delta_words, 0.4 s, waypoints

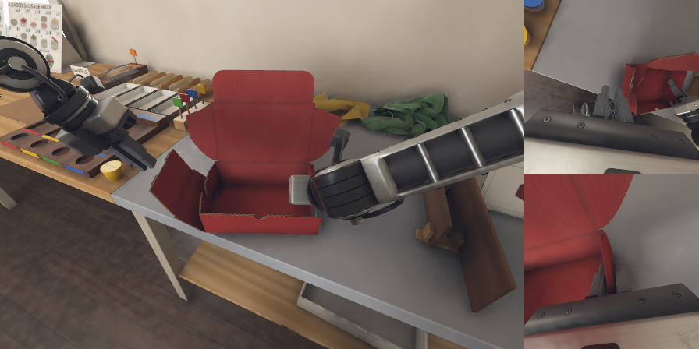R 104 349 349, 2 71 70, 100 0 -3, 14. L -222 275 352, 45 88 17, 89 -43 -12, 12. Base. Head 2 41. Camera 380, 0 65 76, 100 0 0

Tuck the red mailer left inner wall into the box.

R down 6 away 2 tipaway 1 close 5 B500500500
